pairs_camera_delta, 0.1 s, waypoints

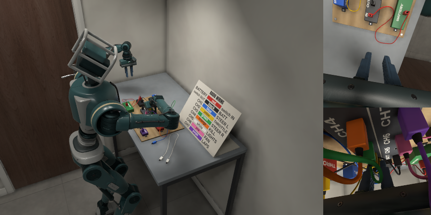R -88 -7 1859, -32 18 93, -90 25 -36, 13. L -231 -234 1924, 4 87 49, -91 24 -35, 25. Base. Camera 1109, -1 -82 -57

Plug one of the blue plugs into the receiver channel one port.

R: position x=+0 y=+2 z=+1 rotation rx=-0.8 ry=+0.0 rz=+0.0 grip=-12 | L: position x=+0 y=+0 z=+2 rotation rx=-0.3 ry=+0.2 rz=+0.0 | base forward=+0 left=+0 turn_left=+0.0
